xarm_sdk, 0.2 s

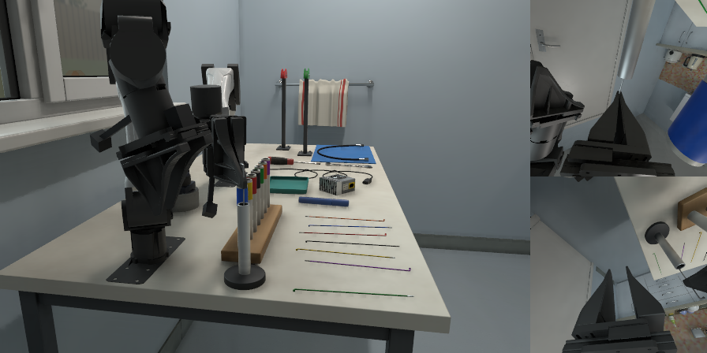R 166 -459 163, 34 -5 -94, 27 96 4, 24. L 256 -355 169, 59 -81 -6, 81 59 -1, 1. Camera 402 -955 335, -17 95 -24, 98 18 0
right.set_servo_cartesian([166.4, -458.5, 162.7, 177.4, 20.2, 163.6])
right.set_gripper_position(277)
left.set_servo_cartesian([256.1, -354.7, 168.8, -174.8, 86.7, 131.4])
left.set_gripper_position(8)

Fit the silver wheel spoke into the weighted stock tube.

right.set_servo_cartesian([166.4, -458.6, 162.8, 177.5, 20.3, 163.6])
right.set_gripper_position(276)
left.set_servo_cartesian([256.1, -354.5, 168.3, -173.6, 86.8, 132.6])
left.set_gripper_position(0)
